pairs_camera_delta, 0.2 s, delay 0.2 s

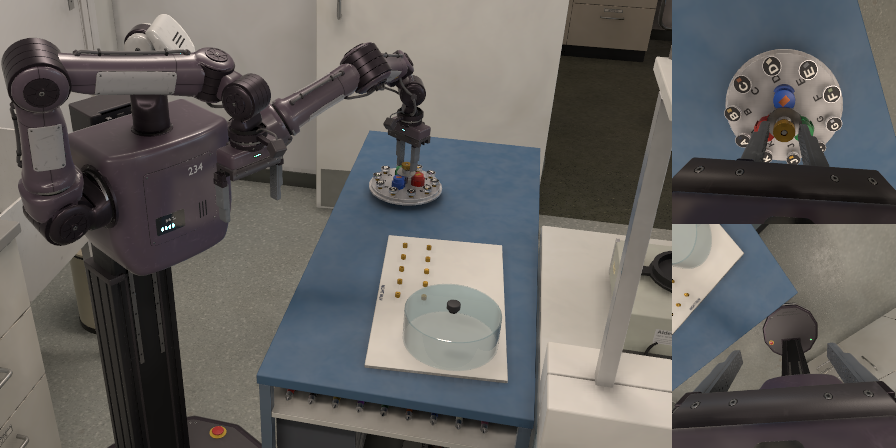R -156 -38 1499, -2 86 51, -71 35 -62, 110. L 192 -163 2204, -1 86 51, -69 -38 62, 37. Base. Camera 1952, 1 -86 -51

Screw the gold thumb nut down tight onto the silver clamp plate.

R: position x=+0 y=+0 z=+0 rotation rx=+0.1 ry=+0.0 rz=+0.0 | L: position x=+0 y=-1 z=-1 rotation rx=+0.6 ry=-42.9 rz=-25.3 | base forward=+0 left=+0 turn_left=+0.0
